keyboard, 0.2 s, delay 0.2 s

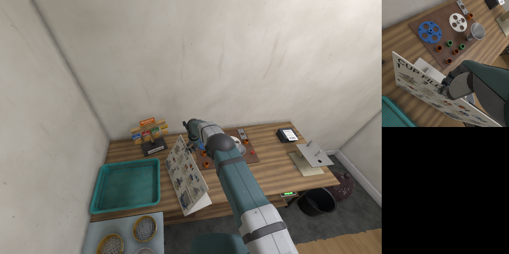R -20 870 629, -57 80 -18, 76 60 24, 0, tips 16 40 124, 20 51 125, 7 53 125. Base. Camera 1128, 0 72 69, 100 0 0

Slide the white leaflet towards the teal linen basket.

> thumb -6 -28 13 index 0 15 7 middle 2 11 6
